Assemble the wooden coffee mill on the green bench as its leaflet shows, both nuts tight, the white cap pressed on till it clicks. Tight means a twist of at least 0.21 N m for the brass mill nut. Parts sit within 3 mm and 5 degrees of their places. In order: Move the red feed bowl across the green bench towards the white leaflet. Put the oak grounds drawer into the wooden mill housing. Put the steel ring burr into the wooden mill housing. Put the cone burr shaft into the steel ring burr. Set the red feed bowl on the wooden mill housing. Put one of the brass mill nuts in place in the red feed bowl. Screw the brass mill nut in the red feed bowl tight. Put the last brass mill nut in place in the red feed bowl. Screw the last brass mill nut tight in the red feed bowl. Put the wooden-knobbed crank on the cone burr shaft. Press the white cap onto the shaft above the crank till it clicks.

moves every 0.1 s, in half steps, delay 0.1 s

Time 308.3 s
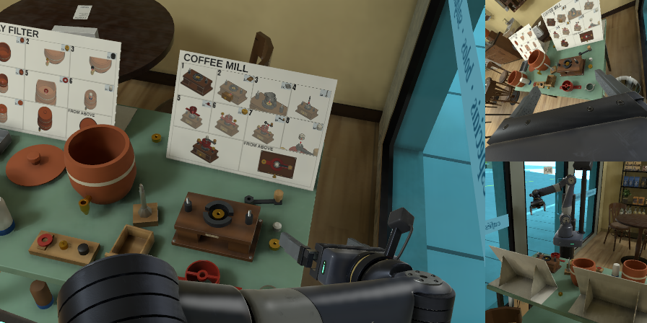C546 R538664361468555577593532516110e482598293

hold
B501502500
B504509500
B509518500
B514527500
B517534500
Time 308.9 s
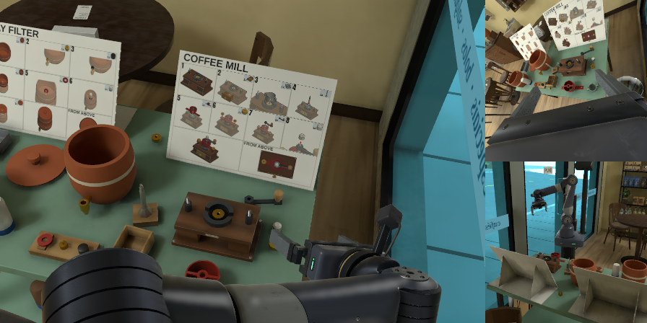C546 R534664363467555577593532516110e478598295

B521542500
B524548500
B526553500
B528558500
B529559500
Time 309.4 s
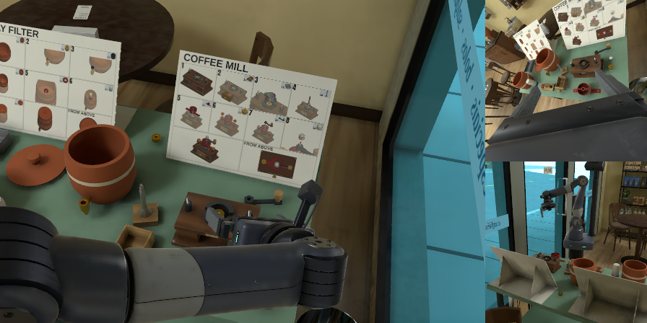C546 R506664374468555577593532516110e454598304

B530561500
B531561500
B530559500
B528556500
B525552500
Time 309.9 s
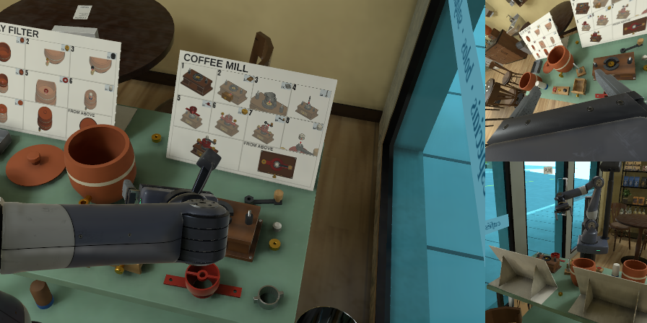C546 R475664386468555577593532516110e419598318

B523547500
B520540500
B516533500
B512525500
B508516500
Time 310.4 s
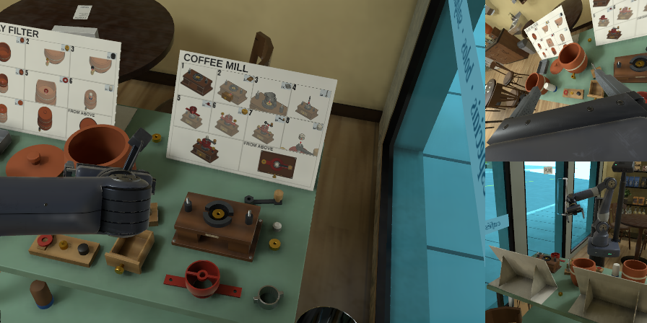C546 R449664396468555577593532516110e394598327

B504507500
hold
hold
hold
hold
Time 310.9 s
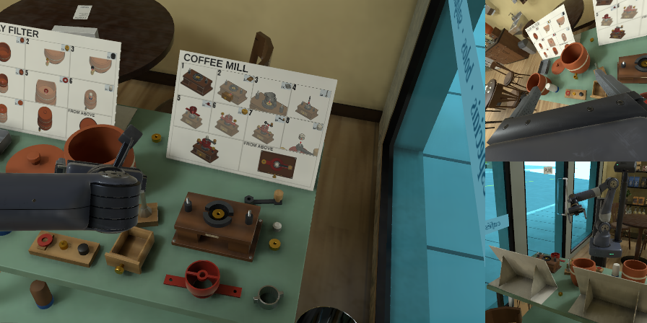C546 R445664398468555577593532516110e390598329

R500502500
R500514500e500514500
R500532500e500532500
R501544502e502542499
R501548502e503542501
R500546500e503540501
